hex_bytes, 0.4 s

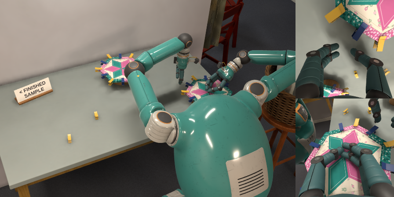R 368 1298 1529, -71 56 -43, -43 13 89, 0, tips 0 -11 143, 12 1 145, -12 -4 140. L 228 1301 1606, 0 100 1, -1 1 -100, 27, tips 0 23 145, 12 -22 147, -12 -21 146. Base. Camera 2182, 3 67 74, 100 -5 0

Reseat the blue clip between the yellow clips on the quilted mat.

800800800800800800FFF80080080080080080080080080085A8888807EE7EA791C6E800800800800800800800800800800800800
